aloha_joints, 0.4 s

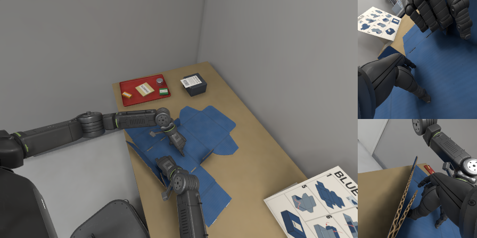R joints 56 40 -74 98 100 -44 -47, 469 -21 863, 2 27 -96, 6 96 27, 46, tips 10 0 104, 12 81 105, 5 36 63, -8 34 56, -18 33 50. L joints 58 14 -58 58 82 -67 -55, 585 11 831, 1 0 -100, -9 100 0, 55, tips 10 7 104, 10 -84 105, 5 -36 55, -8 -34 50, -18 -33 45. Torso joints 709. Base. Camera 351 -241 1571, 40 42 -81, 75 -66 2
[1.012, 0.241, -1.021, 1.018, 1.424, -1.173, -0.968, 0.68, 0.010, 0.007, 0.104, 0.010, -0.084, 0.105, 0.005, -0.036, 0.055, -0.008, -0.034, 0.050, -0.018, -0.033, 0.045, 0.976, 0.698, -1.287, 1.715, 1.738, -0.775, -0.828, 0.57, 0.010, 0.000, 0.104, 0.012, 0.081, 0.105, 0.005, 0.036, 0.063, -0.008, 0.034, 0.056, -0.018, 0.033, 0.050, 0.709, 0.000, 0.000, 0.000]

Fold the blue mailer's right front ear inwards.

[1.004, 0.231, -1.024, 0.988, 1.426, -1.169, -0.989, 0.49, 0.012, -0.006, 0.107, 0.012, -0.072, 0.108, 0.005, -0.037, 0.053, -0.008, -0.035, 0.048, -0.018, -0.034, 0.044, 0.989, 0.701, -1.303, 1.707, 1.763, -0.761, -0.835, 0.58, 0.013, -0.001, 0.103, 0.012, 0.081, 0.105, 0.005, 0.036, 0.063, -0.008, 0.034, 0.056, -0.018, 0.033, 0.050, 0.707, 0.000, 0.000, 0.000]
